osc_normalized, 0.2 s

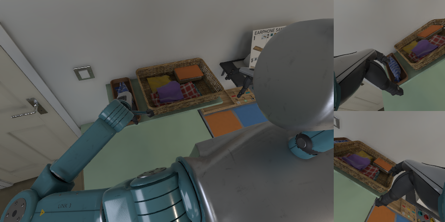R 385 -243 553, 13 24 -96, 99 1 14, 90, tips 15 -6 124, 22 99 125, 4 99 126. L 383 230 554, 14 -21 -97, -99 0 -14, 90, tips 15 6 124, 21 -99 126, 4 -99 125. Base. Camera -12 260 1095, 53 -24 -81, -33 -94 6

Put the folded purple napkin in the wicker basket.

done
